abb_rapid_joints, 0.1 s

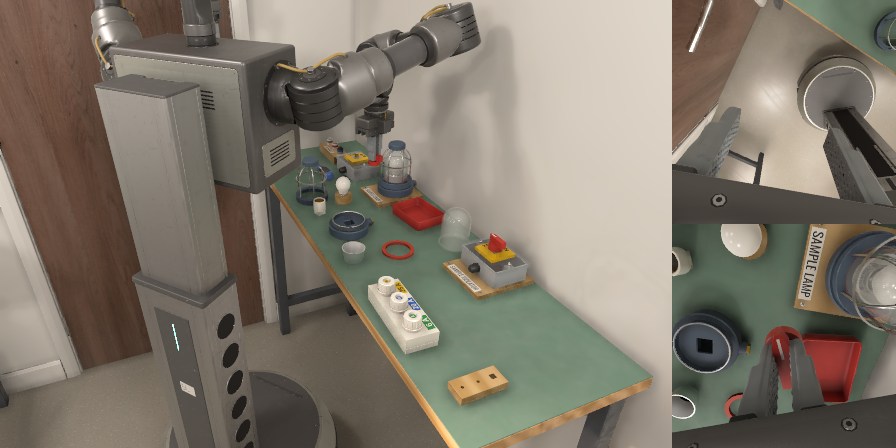R joints 107 30 -113 119 -70 6 103, 460 -208 1025, 0 0 -100, 96 -28 0, 12. L joints 155 38 -129 116 -76 46 -46, 418 312 1298, 0 0 -100, -38 -92 0, 72. Torso joints 812. Base. Camera -777 -772 1585, 76 42 -50, 48 -88 -2
T_ROB_R: MoveAbsJ [106.8,30.0,-113.2,118.7,-70.3,5.9,102.9], vmax, fine, tool0;
T_ROB_R: g_MoveTo 11.7;
T_ROB_L: MoveAbsJ [155.3,37.8,-128.6,116.0,-76.3,46.0,-45.8], vmax, fine, tool0;
T_ROB_L: g_MoveTo 71.9;
Set_torso [812.1];
Set_base [0.0,0.0,0.0];

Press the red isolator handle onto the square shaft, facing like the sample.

T_ROB_R: MoveAbsJ [106.8,30.2,-113.2,118.8,-70.2,5.8,102.8], vmax, fine, tool0;
T_ROB_R: g_MoveTo 0.5;
T_ROB_L: MoveAbsJ [155.3,37.6,-128.5,116.0,-76.3,46.1,-45.6], vmax, fine, tool0;
Set_base [0.0,0.0,5.1];
